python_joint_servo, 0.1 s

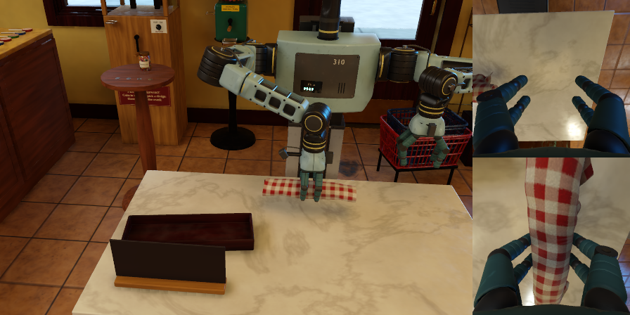R joints 104 21 -112 101 -80 71 74, 431 -32 932, 0 0 -100, -100 -3 0, 46, tips 19 -30 132, 19 32 132, -19 31 132, -19 -31 132. L joints 97 73 -87 128 98 -96 -34, 372 257 1022, 0 0 -100, -1 100 0, 70, tips 19 43 131, 19 -43 131, -19 -43 131, -19 43 131. Torso joints 702. Base. Camera 1441 -95 1606, -86 -12 -50, -14 99 0
right.servo_j([1.819, 0.358, -1.954, 1.758, -1.389, 1.241, 1.290])
right.gripper.move(0.046)
right.move_thumb(0.019, -0.030, 0.132)
right.move_index(0.019, 0.032, 0.132)
right.move_middle(-0.019, 0.031, 0.132)
right.move_ring(-0.019, -0.031, 0.132)
left.servo_j([1.693, 1.274, -1.515, 2.239, 1.707, -1.682, -0.589])
left.gripper.move(0.070)
left.move_thumb(0.019, 0.043, 0.131)
left.move_index(0.019, -0.043, 0.131)
left.move_middle(-0.019, -0.043, 0.131)
left.move_ring(-0.019, 0.043, 0.131)
torso.move(0.702)
base.move(0.000, 0.000, 0.000)

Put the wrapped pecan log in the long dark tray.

right.servo_j([1.858, 0.528, -1.952, 1.748, -1.362, 1.301, 1.083])
right.gripper.move(0.031)
right.move_thumb(0.019, -0.025, 0.131)
right.move_index(0.019, 0.025, 0.131)
right.move_middle(-0.019, 0.024, 0.131)
right.move_ring(-0.019, -0.025, 0.132)
left.gripper.move(0.071)
